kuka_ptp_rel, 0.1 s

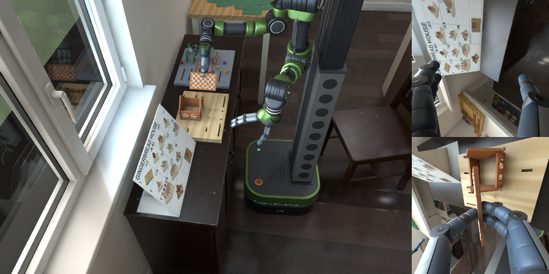R joints -7 1 94 72 -83 95, 477 5 1034, 5 54 -84, 0 -84 -54, 1, tips 0 -10 144, 12 8 146, -12 8 146. L joints 71 -24 137 0 -105 -71, 250 449 1099, 68 10 -73, -74 8 -67, 126, tips 0 75 145, 12 -74 147, -12 -74 147. Torso joints 826. Base. Camera 272 1378 2161, 10 -64 -76, -99 -10 -5

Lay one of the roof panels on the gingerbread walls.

R: PTP_REL {A1 -1.71, A2 2.85, A3 -4.52, A4 1.70, A5 2.15, A6 -1.09}
R: GRIP(0.0)
L: PTP_REL {A1 0.06, A2 -0.01, A3 0.01, A4 0.02, A5 0.00, A6 -0.05}
